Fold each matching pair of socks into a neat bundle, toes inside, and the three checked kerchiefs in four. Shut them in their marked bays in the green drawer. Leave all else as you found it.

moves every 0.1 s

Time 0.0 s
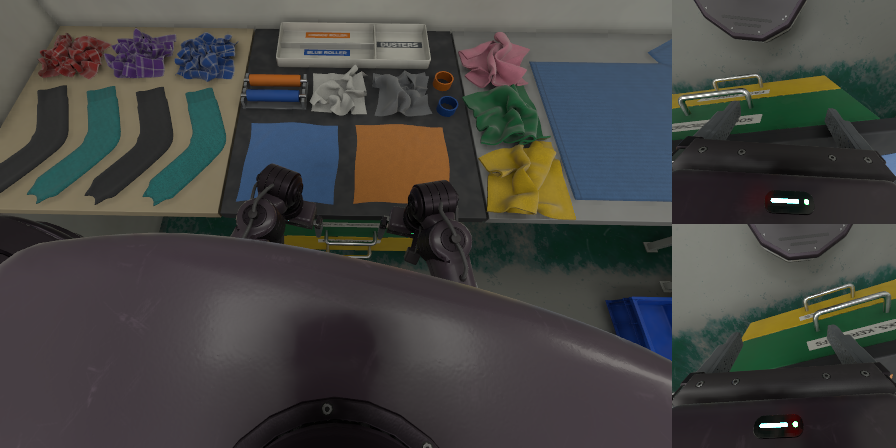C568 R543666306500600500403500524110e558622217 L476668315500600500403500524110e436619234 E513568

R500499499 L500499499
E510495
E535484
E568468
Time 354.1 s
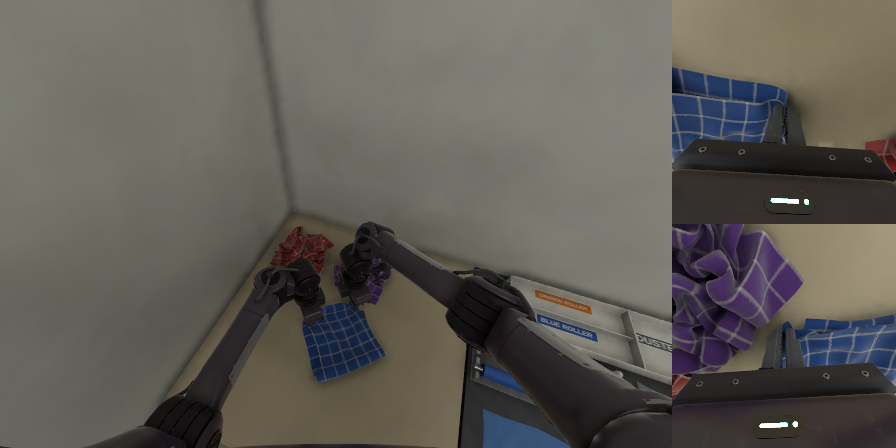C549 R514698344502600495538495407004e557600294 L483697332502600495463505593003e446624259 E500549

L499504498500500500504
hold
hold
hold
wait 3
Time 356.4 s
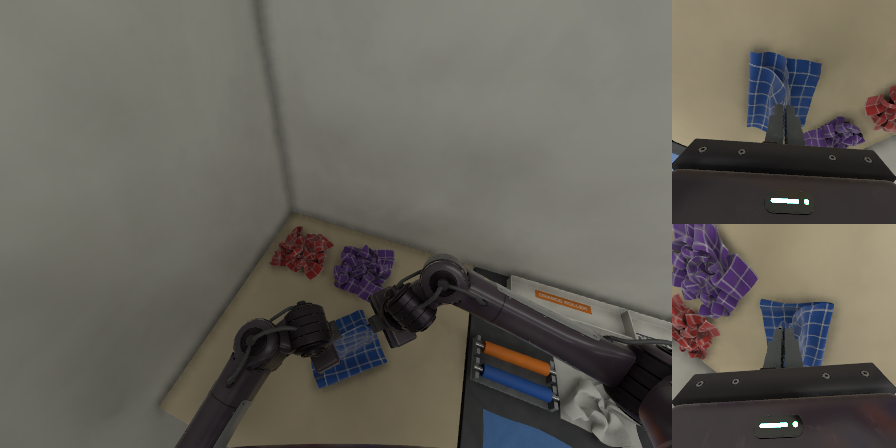C549 R527666316487595527538530413002e605601268 L495666303510597520457486589002e438627224 E500549

R509489476 L509489476502499499500
R510494475498499501500 L510494475502498502500
R510496475496499501500 L510496475501498502500
R510496475496499500500 L510496475501498502500
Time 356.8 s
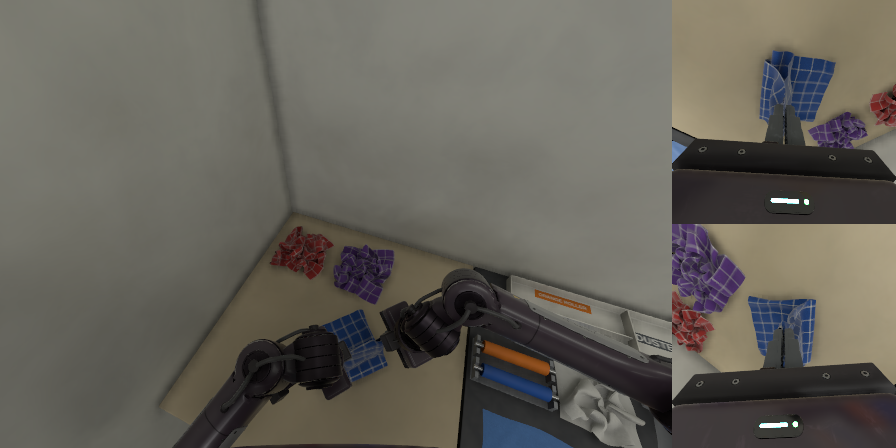C549 R531663306485595526539530413002e612597262 L500663293509597523455484588002e430626226 E500549

R510496474497499500500 L510497474501498503500
R510496476497499501500 L509497476501498503500
R506498485 L505498485
L501499494
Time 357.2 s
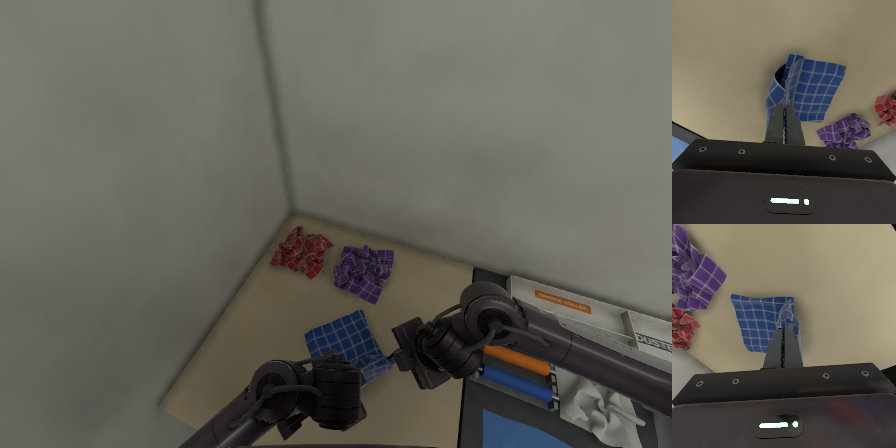C549 R535661297484596522540527412002e617593257 L503661284505597525453480586002e425625231 E500549

R499500499
hold
hold
hold
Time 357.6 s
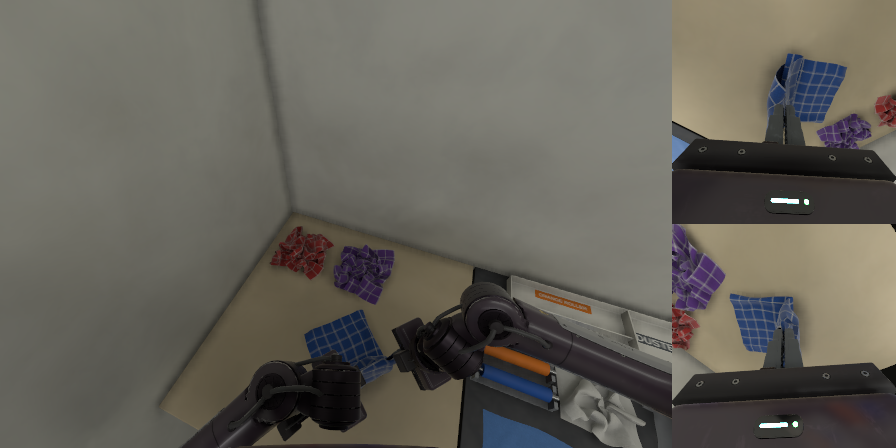C549 R535661297484596522540527412002e617593257 L503661284505597524453481586002e426625230 E500549

R499500499
L498500499
hold
hold
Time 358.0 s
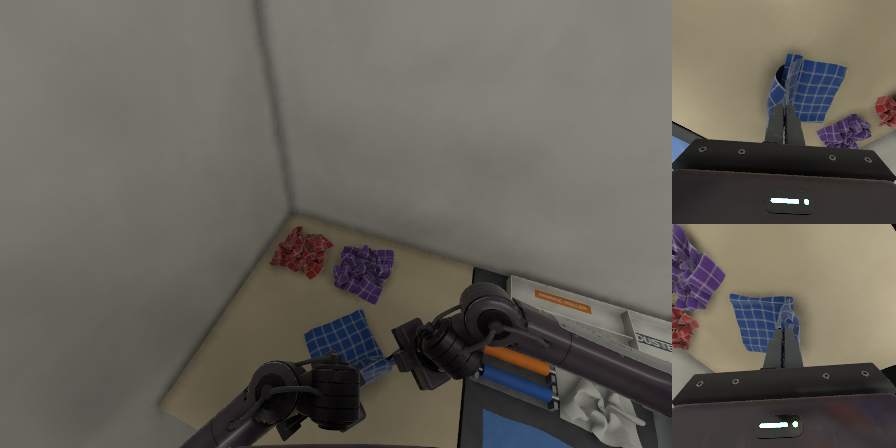C549 R535662297484596522540527412002e617593257 L503662284505597524453481586002e425625230 E500549

hold
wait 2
R502494493499501501500 L501494493501501499500
R504489488498501502500 L504489487501502499500e502500496
R505487485498502502500 L505487485501502499500e502500496
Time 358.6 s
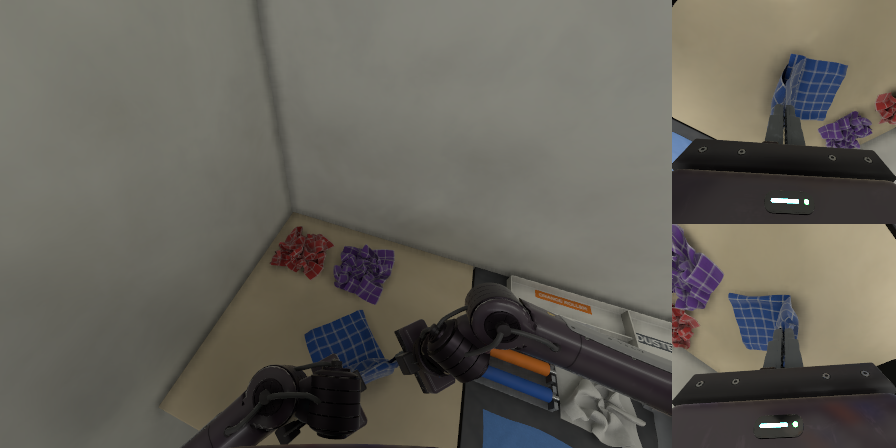C549 R536659294482596520538526411002e619591255 L504659281506597525454481587002e425625229 E500549

R505489486498502502500 L505489486501502499500e501500498
R503500491498501500500 L503500491500502501500e501501501
R501512496498501498500 L501513496499501503500e504501504
R500518499498501497500 L499518499498500504500e505501504
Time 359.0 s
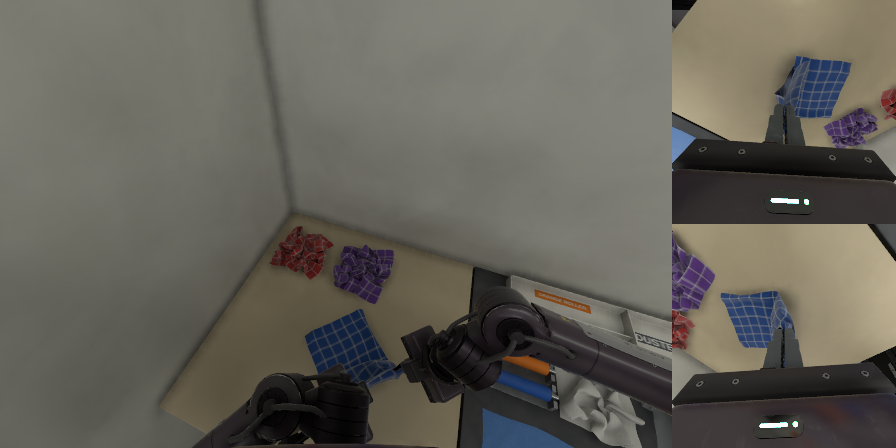C549 R537659291482597518536523410002e620589255 L506659278505597525457480588002e426625231 E500549

R499517499499501497500 L499516499497501504500e504501504
R499510498 L499510498e502501502
Le501501501
hold
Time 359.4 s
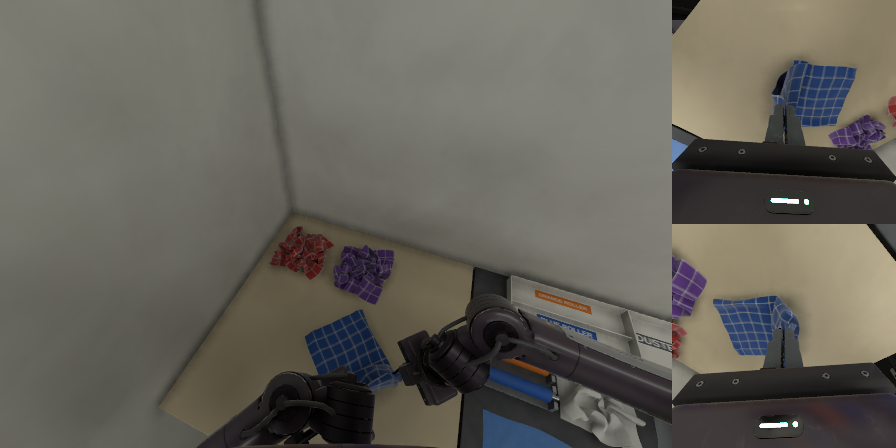C549 R537664291485597517536521409002e618591254 L506664277502598522458481589002e426626231 E500549

hold
hold
hold
R499499500
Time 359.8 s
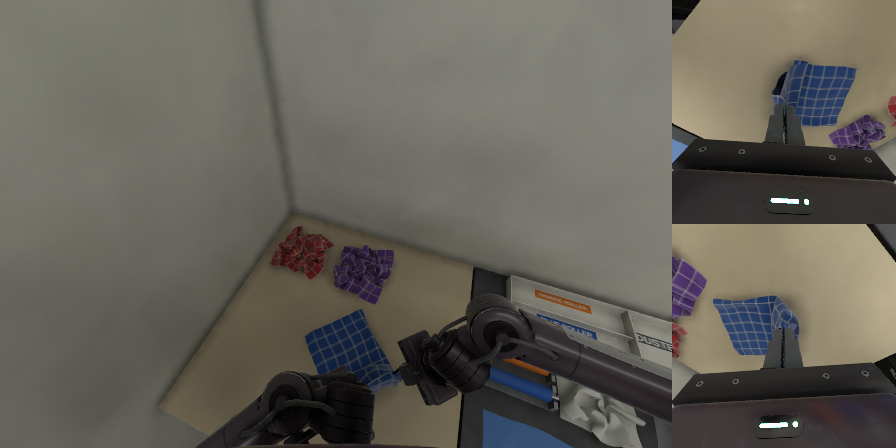C549 R537664291485597517536522409002e618591254 L506664277502597522458481589002e426626231 E500549

R499499500
R499499500
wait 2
R496491506503500500500 L497491506500497497500
R493482513507500500500 L494482513501494494500
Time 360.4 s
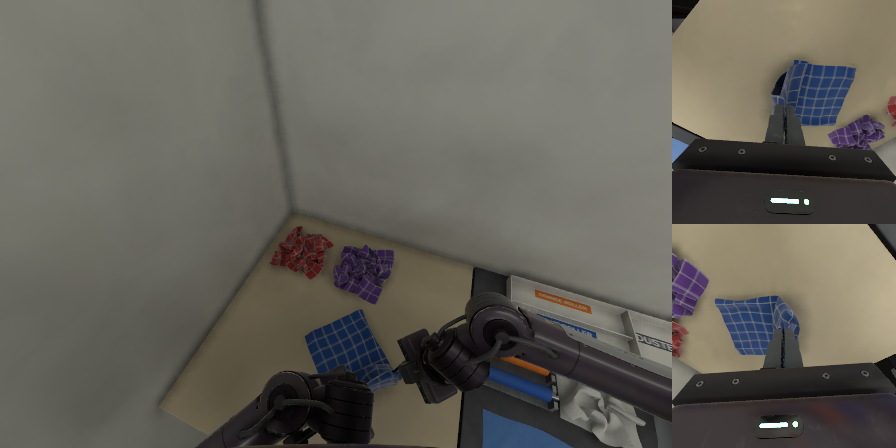C549 R537663292485597519536523410002e618592255 L505662279503597522456481588002e427626230 E500549

R492479516509500500500 L492479515501492492500
R492481514509499500500 L491481514501493492500
R495487509 L494488508
L498495502500498499500
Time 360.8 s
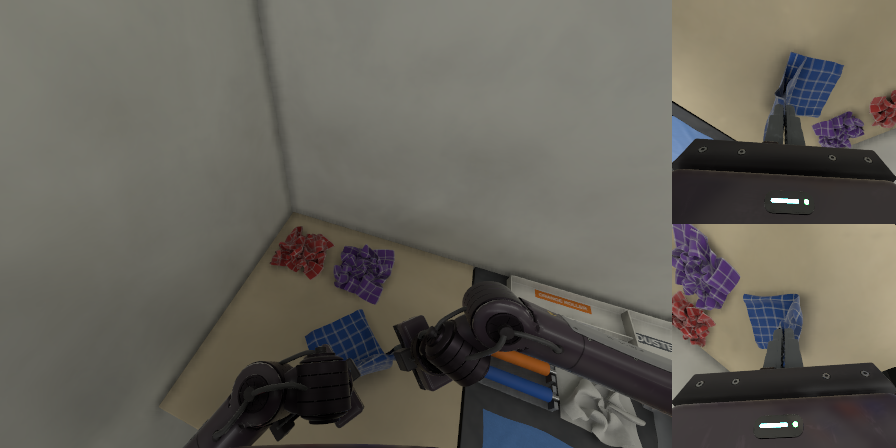C549 R534655298484594529537533413002e617592258 L503655284511597523447486584002e428625223 E500549

hold
hold
L499500499
hold
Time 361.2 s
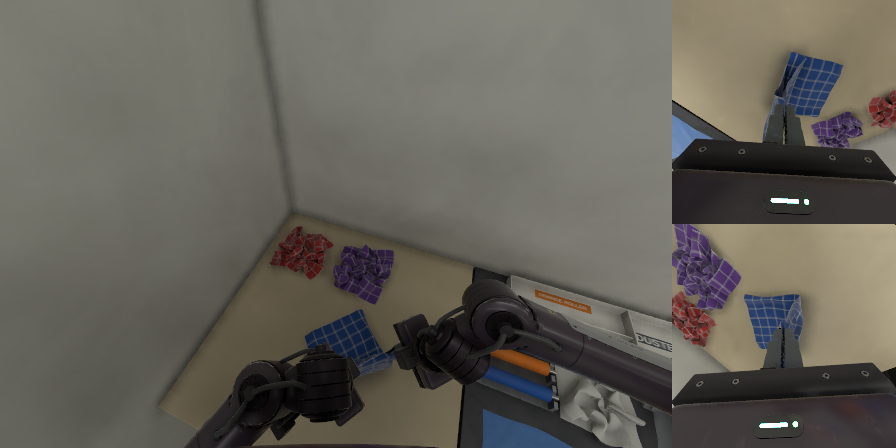C549 R534655298484594529537533413002e617592258 L503655285511597523446486583002e429625223 E500549

R499499498 L498500499
R499500497
R499500498
hold
hold
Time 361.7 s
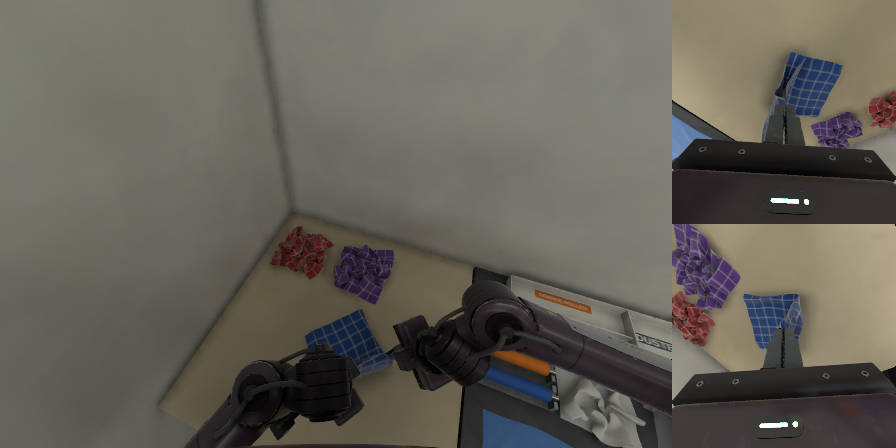C549 R534655298484594529537533413002e617592258 L502655285511597523446486583002e429625223 E500549

R499498499 L499499499
R499494499e501492501 L499494499e500494500
R499486499e501484500 L499486499e500485500
R499478499e500479500 L499479498e501479500
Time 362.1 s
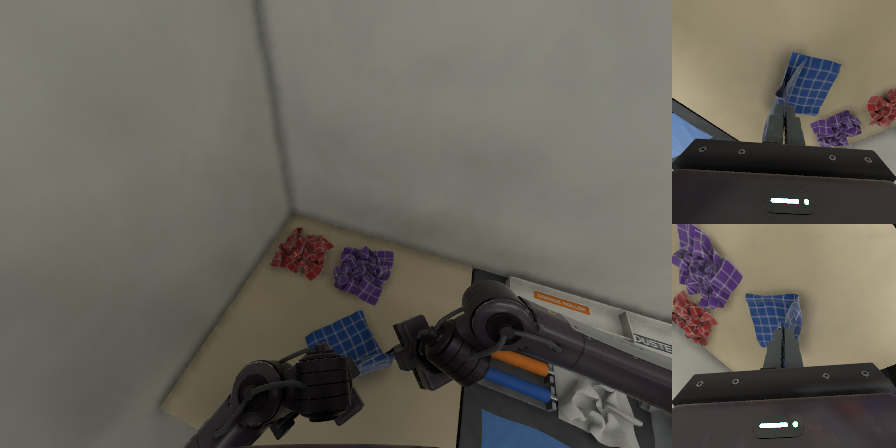C549 R534655298484594529537533413002e617591258 L503655285511597523446486583002e429625222 E500549

R499475498e500478501 L499476498e502478499
R499476499e500478502 L499476499e502479499
R499480499e500479500 L499480499e500479500
R499487499e501484498 L499487499e498484502
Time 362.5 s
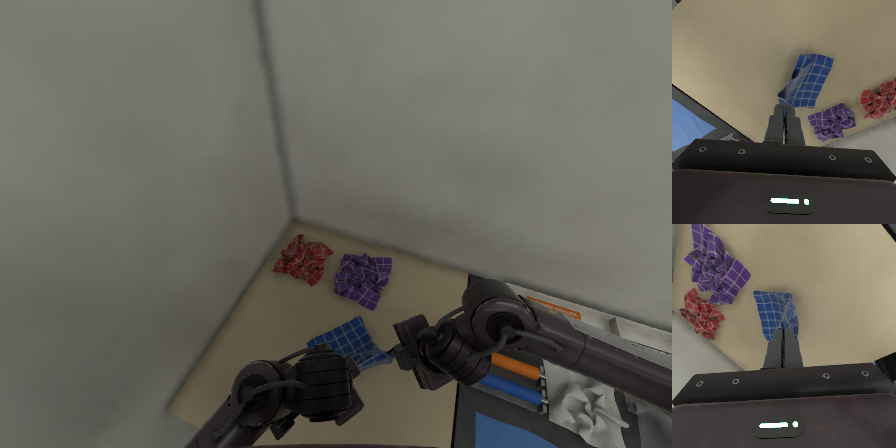C549 R534654298484594529537533413002e617591258 L503655285511597523446486583002e429625222 E500549

Le498493501
hold
hold
hold
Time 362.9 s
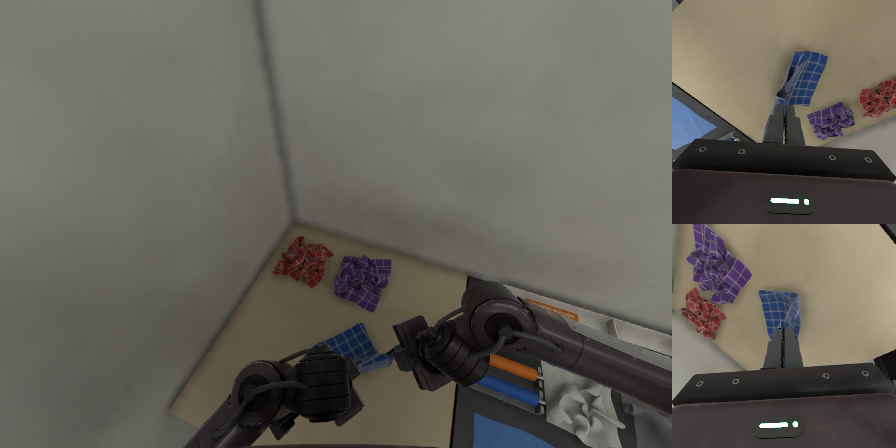C549 R534655298484594529537533413002e617592258 L502655285511597523446486583002e428625223 E500549

hold
hold
R501506493498500499500 L501506493500502503500
R503513487496500499500 L503513486500504506500
R503516485496500498500 L503515485500504507500
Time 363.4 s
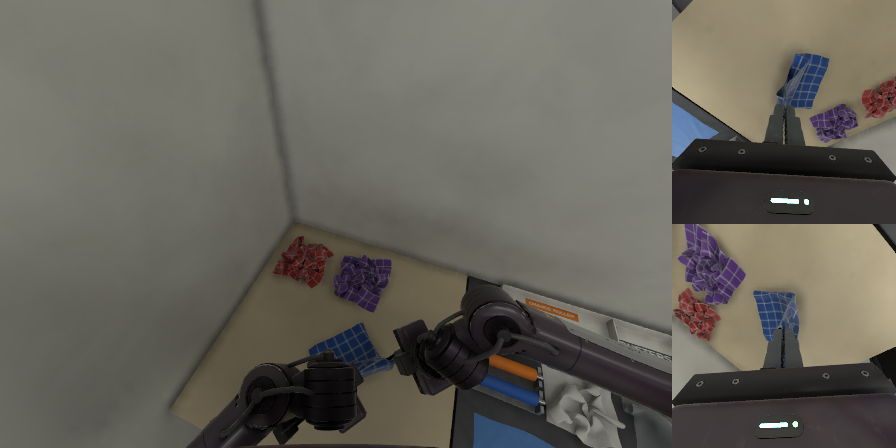C549 R535658295485595526537530412002e617592257 L503658282507597523450484585002e427625226 E500549

R503515485496500498500 L502515485499504507500
R503515485495499498500 L502515484499504507500
R503516485495499498500 L503516484499504506500
R503519485496500498500 L504519485497503504500
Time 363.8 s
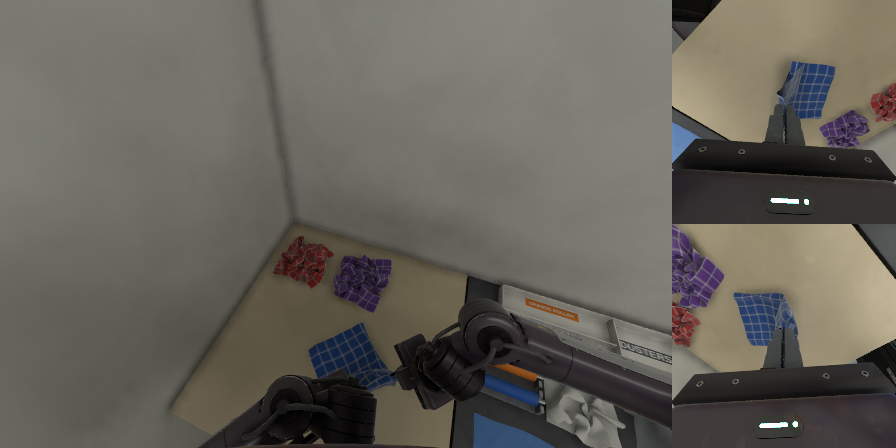C549 R536665289488597519538523410002e617593255 L505665275498598522457480588002e426626232 E500549

R504522486496500497500 L505522486495502502500
R505524486496501497500 L505524486495501501500
R505524487496501497500 L505524486495501500500
R505523486496500497500 L505523486494501500500
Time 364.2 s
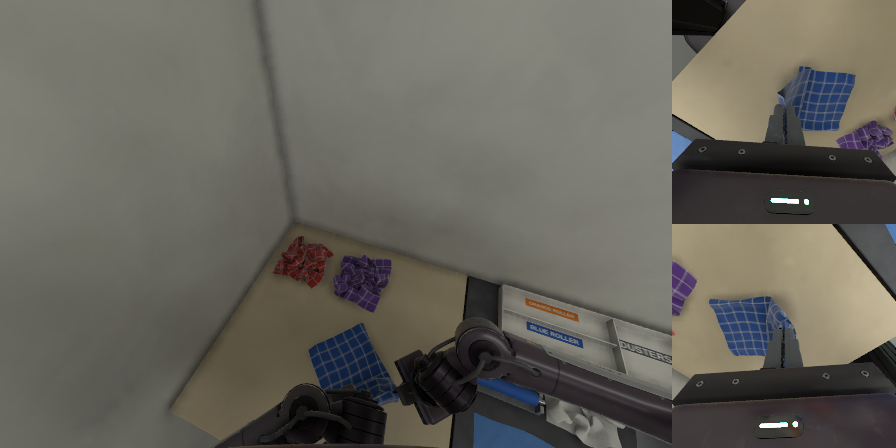C549 R539676284492599513538515409002e616595252 L507676270496599515459485590002e427626234 E500549

R504521487497500497500 L504522487495501500500
R502513492498500498500 L502513492497501500500
R500504497 L500504497
hold
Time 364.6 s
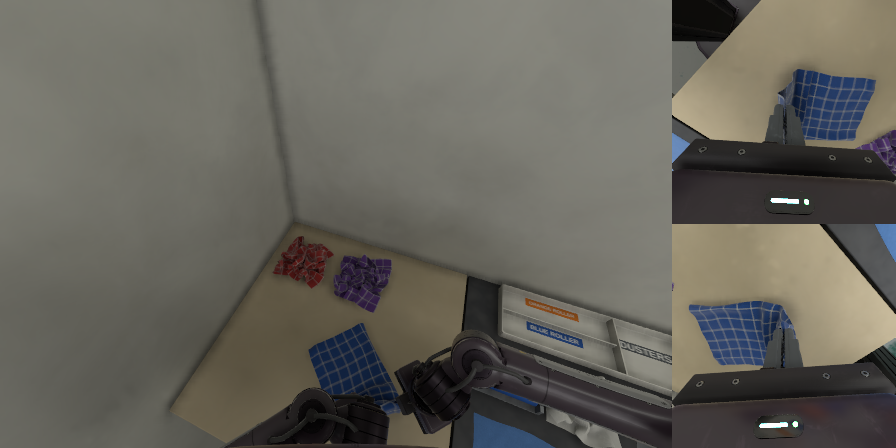C549 R540682280495599510539511409002e615597251 L509682266496599509460490591002e429626234 E500549

hold
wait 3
L500499500
hold
hold
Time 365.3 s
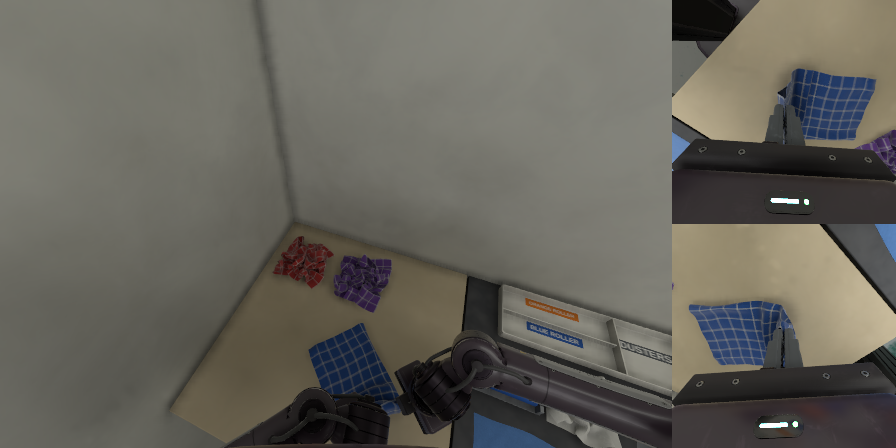C549 R540682280495599510539511409002e616597251 L509682267496599509460490591002e429626234 E500549

hold
R496497508501500500500 L495497508
R493494518 L492494517
R491494521501499501500 L491494520
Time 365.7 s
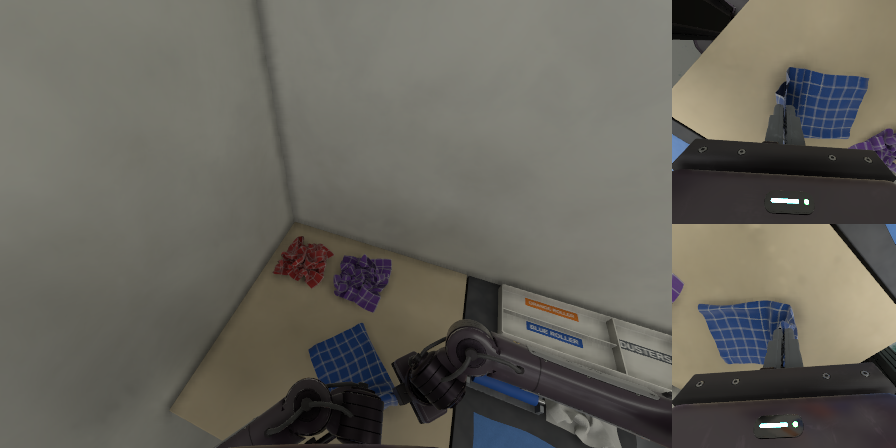C549 R538681286494599511539512409002e614598253 L507680272496600509460490591002e429626232 E500549

R491494521 L491494520
R491494520501499501500 L491494521501500501500
R491494521 L491495520
R490500520 L491500520500500500500
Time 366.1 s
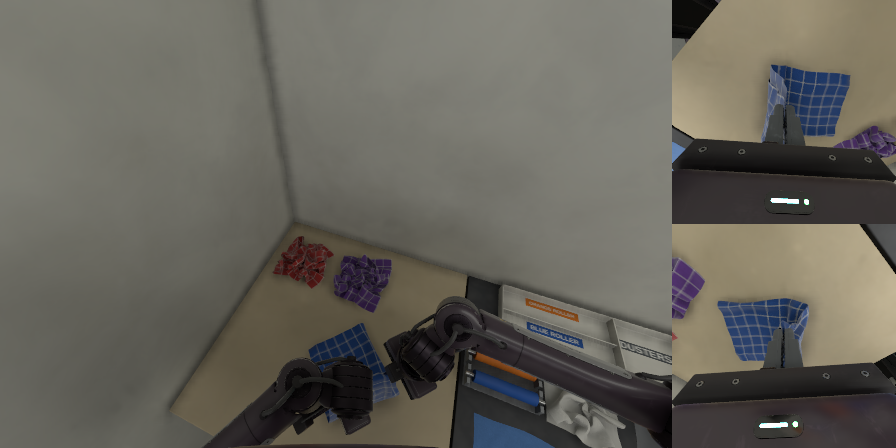C549 R535679295493599512540514409002e610601258 L504678281496599510460489591002e432627230 E500549

R490506520 L490506520499500499500
R490508520500500499500 L490509521499500499500
R490508521 L490508521499500499500
R490509520499500499500 L489508521
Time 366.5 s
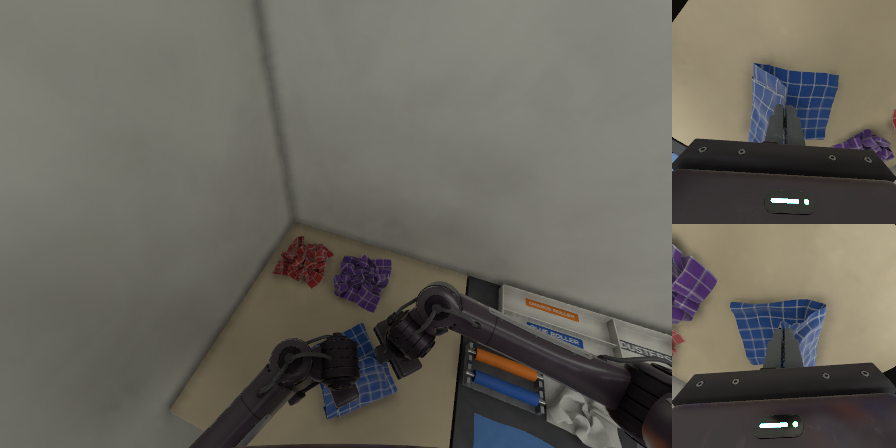C549 R531683304494599511540513409002e603604264 L500682291497600507460492591002e435627231 E500549

R490509520 L489510519499500500500
R491512518499500499500 L491513517499500499500
R492516515498500498500 L492516516499500499500
R493519513497500498500 L492518515499500499500
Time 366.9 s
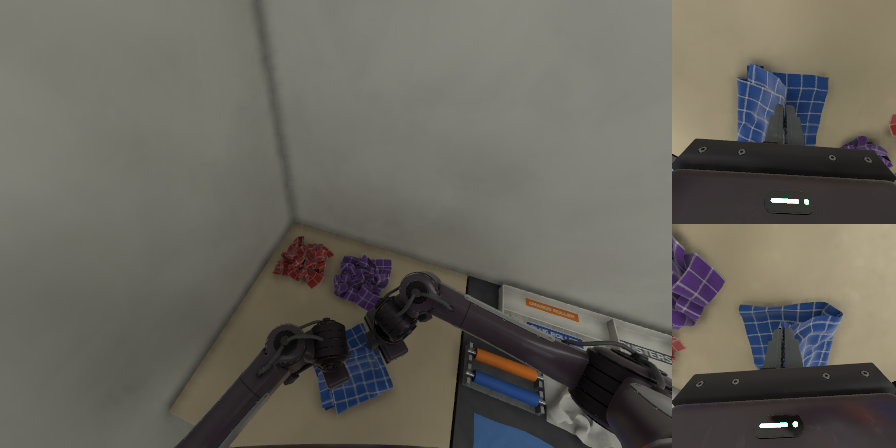C549 R527689312496600508540509409002e596607269 L496689298498600505460494592002e436627235 E500549

R493518514497500498500 L493518514499500499500
R493518515497500498500 L493518514499500499500
R493518514498500498500 L493518514
R494518512498500499500 L494519512499500499500e499499519
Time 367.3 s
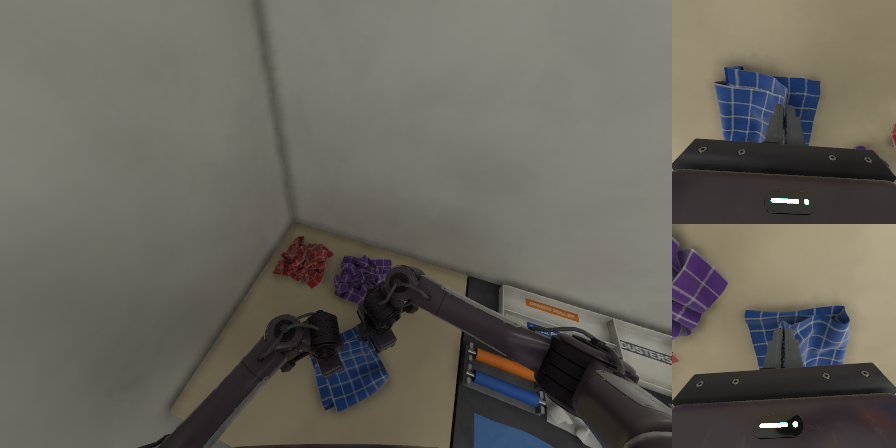C549 R525698318499600503541503409002e587609274 L493697305499600504460496592002e435627241 E500549

R494518510498500499500 L495519510498500499500e501499518
R495518510 L495518509498500499500e502498515
R496516508499500499500 L495516508498500499500e502498514
R498509504 L497510505
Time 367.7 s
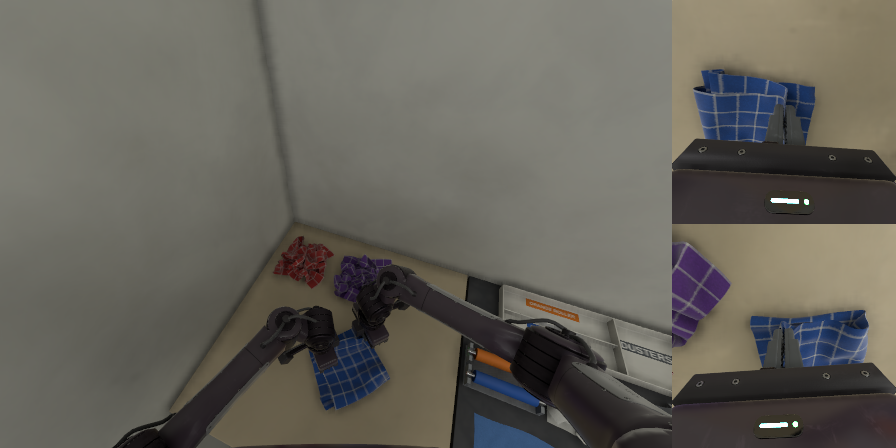C549 R523705323500600500541500409002e580610278 L491705309500600500460500592002e435626247 E500549

R499502501
hold
hold
hold
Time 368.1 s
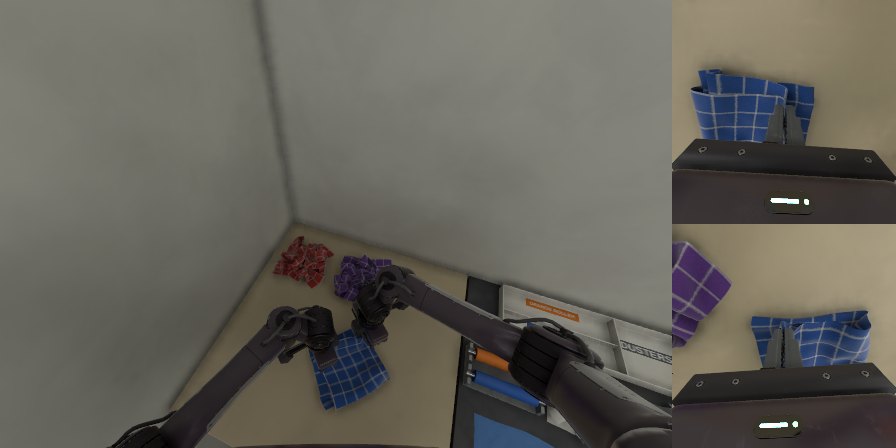C549 R523705323500600501541501409002e579610278 L491705309500600501460500592002e435626248 E500549

hold
hold
R500499500
hold
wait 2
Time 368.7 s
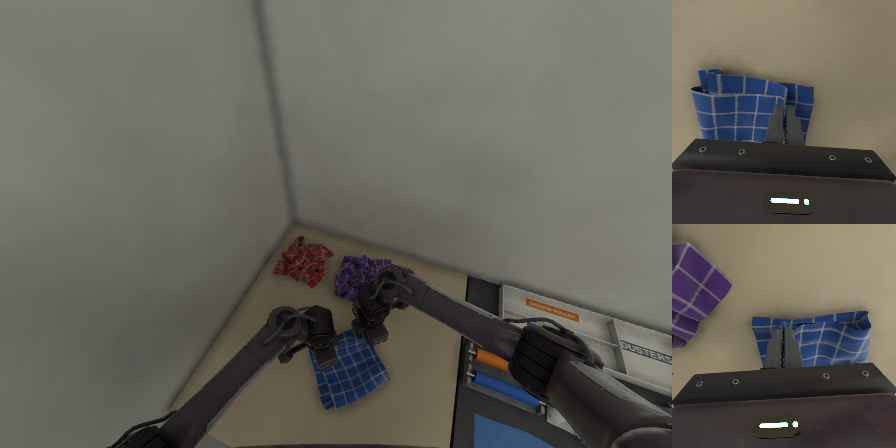C549 R523705323500600501541501409002e579610278 L491705309500600501460500592002e435626248 E500549

R498503503 L498503502
R497507506 L496507506
R496509507 L495509508
R496508507 L496508507
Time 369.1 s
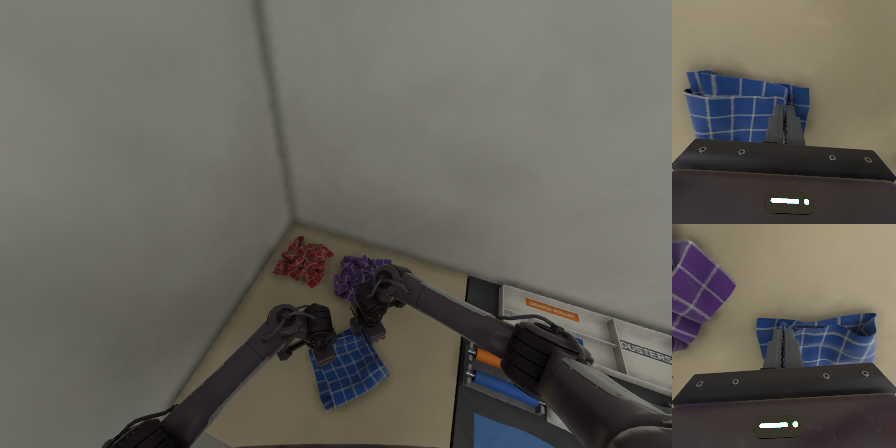C549 R522708326500600500541500409002e576610280 L490708312500600500460500592002e435626251 E500549

R498504504 L497504504
hold
hold
hold
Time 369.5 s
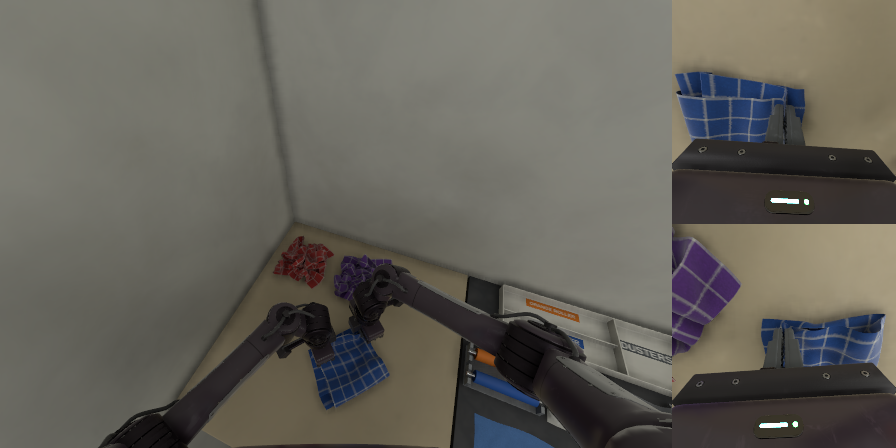C549 R521709327500600501541501409002e575610280 L490709313500600501460500592002e435625252 E500549

L500500499
hold
R500500499500500500528 L500499499500500500528
L500499499
hold
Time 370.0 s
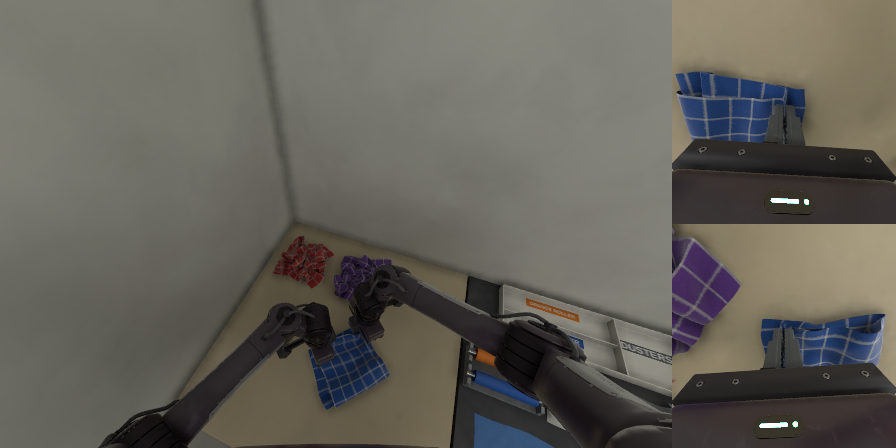C549 R521709327500600501541501409002e575610280 L490709313500600501460500592002e435625252 E500549

R500499499
hold
hold
hold
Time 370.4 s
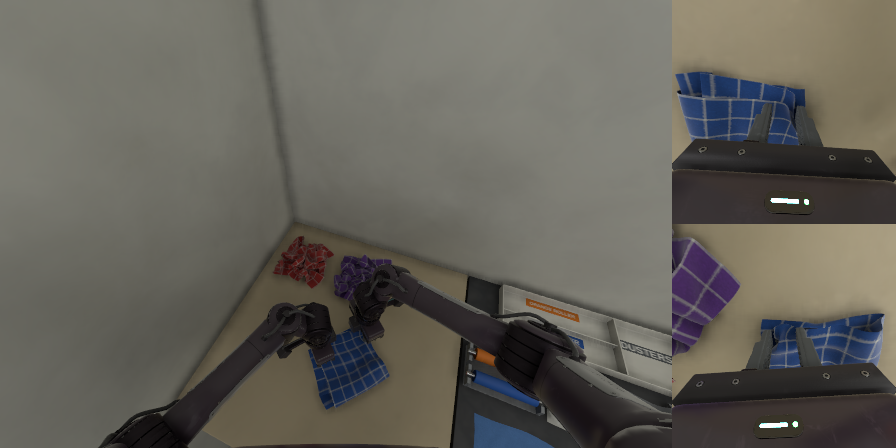C549 R521709327500600501541501409030e574610280 L490709313500600500460500592030e435625252 E500549

hold
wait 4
L501500498
hold
hold
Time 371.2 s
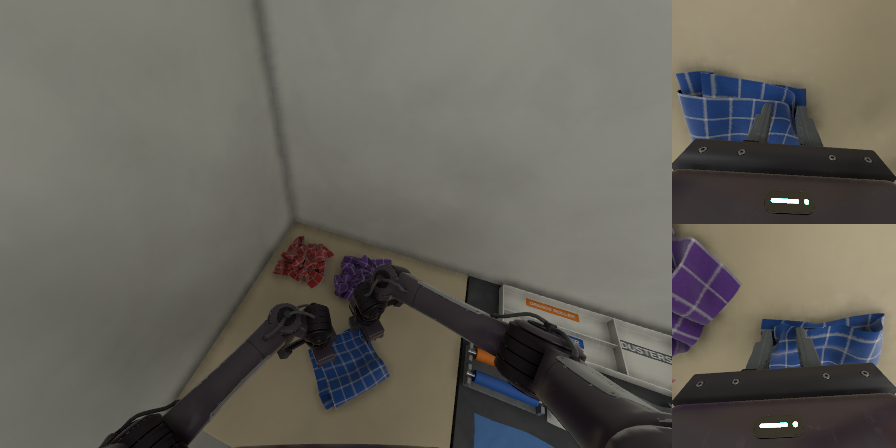C549 R521709327500600501541501409030e574610280 L490709313500600501460500592030e435625252 E500549

hold
R498499502 L498499503
R497499507 L496499507
R494499512 L495499512
R493497513 L494498513
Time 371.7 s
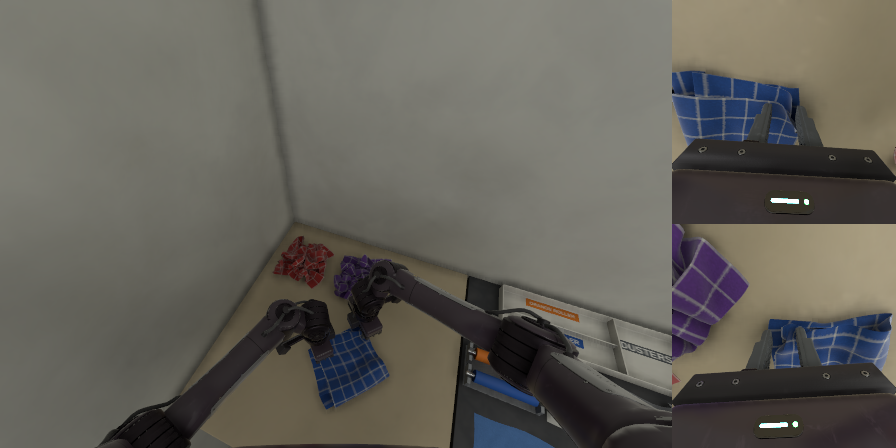C549 R520709330500600501541501409030e571609282 L489709316500600500460500592030e435625254 E500549

R496492508 L496492509
R499487502501500500500 L498488502501500501500
R501485499502501501500 L500485498502500501500
R501485498502500501500 L500485497
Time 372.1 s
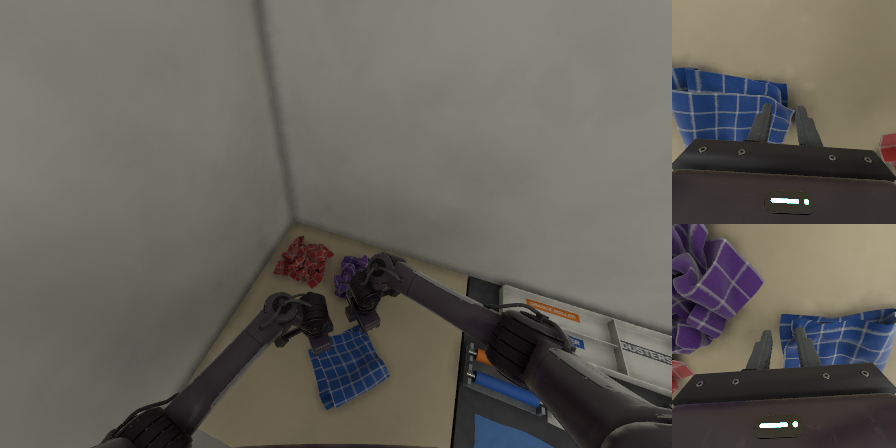C549 R519705332499600502540502408030e572608282 L488705318499600502460498592030e436625253 E500549

R500486498 L500485499501500500500
R500487499501500500500 L500487500502500501500
R499492500 L499492500
R500497499
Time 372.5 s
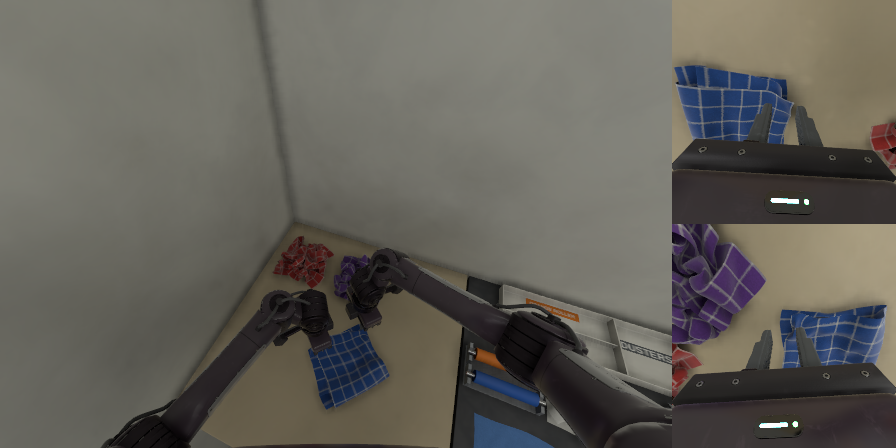C549 R519700332499600503540504409030e575608283 L487700318498600504460496592030e435626251 E500549

R500499499
hold
R501499496500500500504 L502500496500500500504
R507501483501500501500 L508501482501499500500
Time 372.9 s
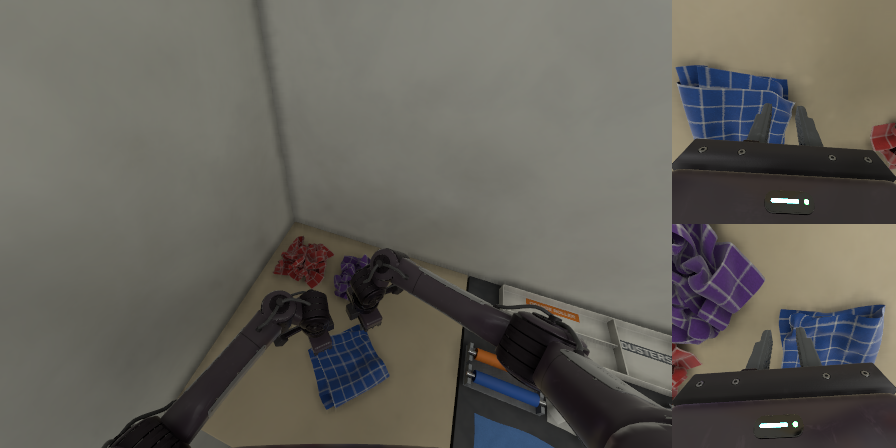C549 R519700331499600504540504409030e575608282 L488700317498600504460496591030e436626251 E500549

R514502469502499501500 L514502468
R517503461502498501500 L517503460502499501500
R517503460502499501500 L517503459502499501500
R517504461502499501500 L517503460502499501500
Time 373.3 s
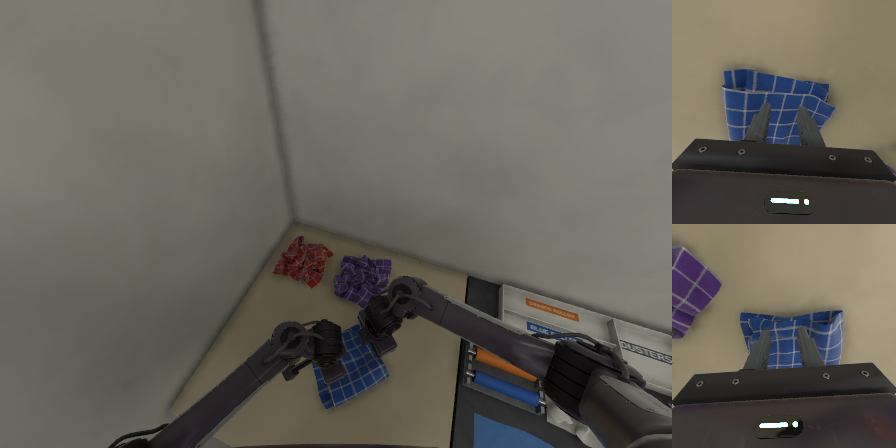C549 R526701315497600507542507409034e588610273 L495701301497600507458493591034e431626245 E500549

R516504463 L517503462502499501500
R516503463501498501500 L516504462502499501500
R515503465502498501500 L515503464501498500500
R509502477 L509502476
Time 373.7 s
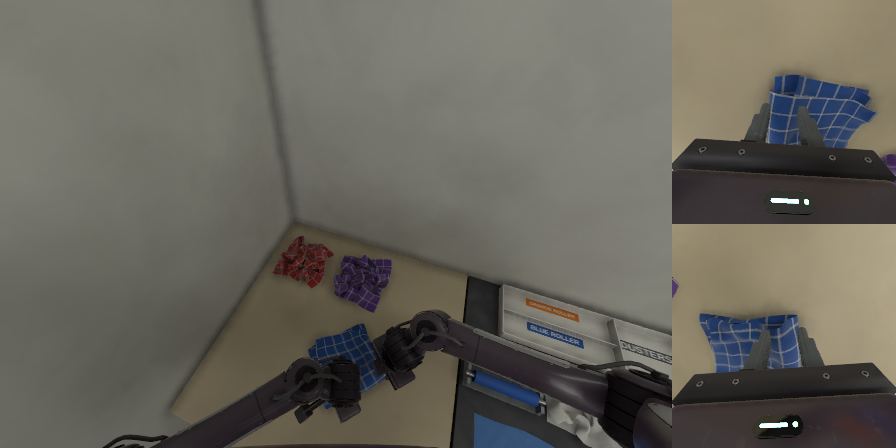C549 R533703300496600509544510411034e601607262 L502703285496600509456490589034e427625244 E500549

hold
R499499500
L499500501
hold
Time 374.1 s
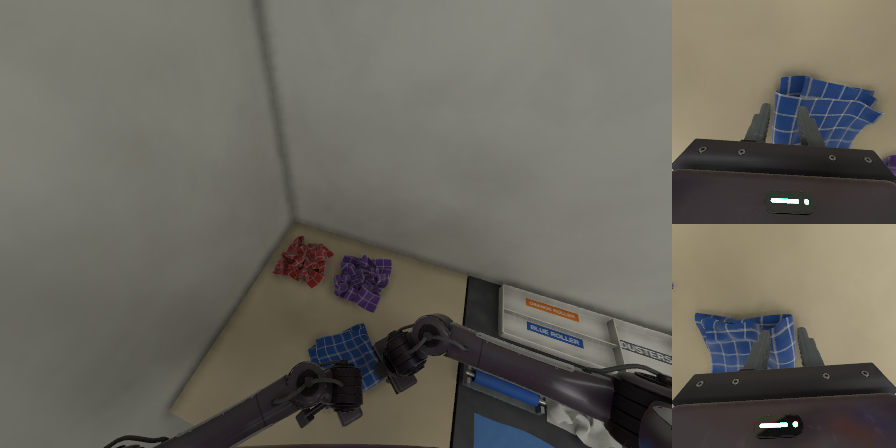C549 R533703299496600509544510411034e602607261 L503703284496600509456491589034e427625244 E500549

hold
R500504498 L500504498
R501509498 L500509498
R500511499 L499511499
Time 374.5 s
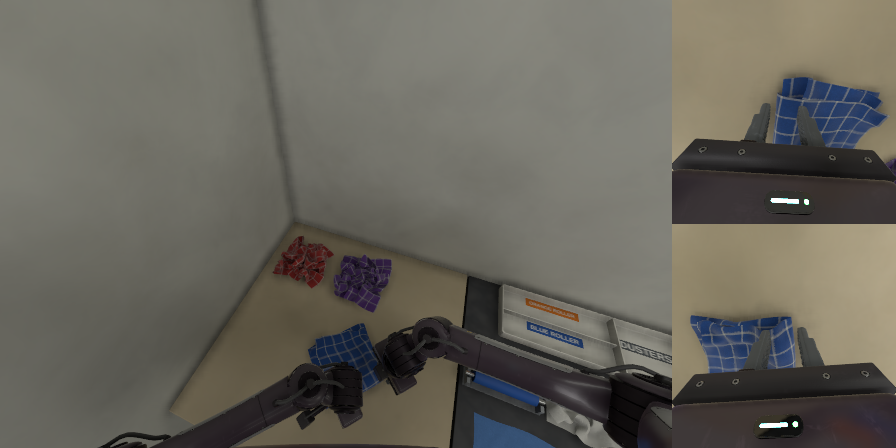C549 R533706300496599509544510411034e601607262 L503706284496600509456491589034e427625245 E500549

R499511500 L499510500501500500500
R500511499 L500511499
R500511498 L500511499
R500510498 L500510499
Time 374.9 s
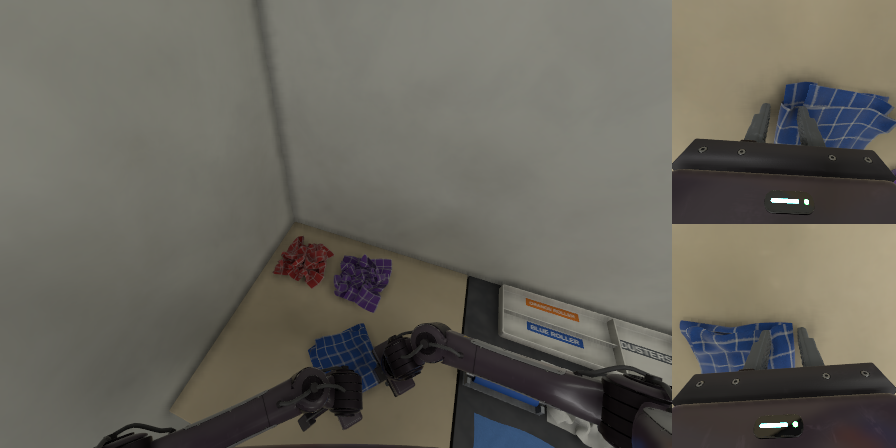C549 R533711299495599509544510411034e600608261 L503711284496599509456490589034e427625247 E500549

R500509498 L500509499
R500507499 L499506498
hold
L499501499
hold
